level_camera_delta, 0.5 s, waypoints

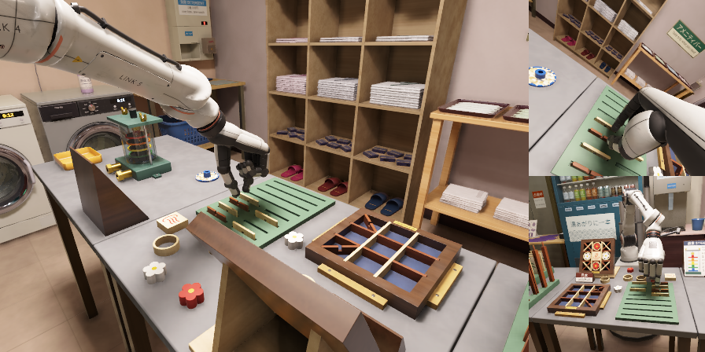R -66 346 717, 1 100 0, 75 -1 67, 1, tips 21 50 177, 23 83 178, 9 61 105, -14 58 94, -30 56 84. Base. Camera 416, -1 40 92, 100 2 0

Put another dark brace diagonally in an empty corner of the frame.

R492516508500504501499t500500499i500500499m500500500r500500499l501500499 B500500500
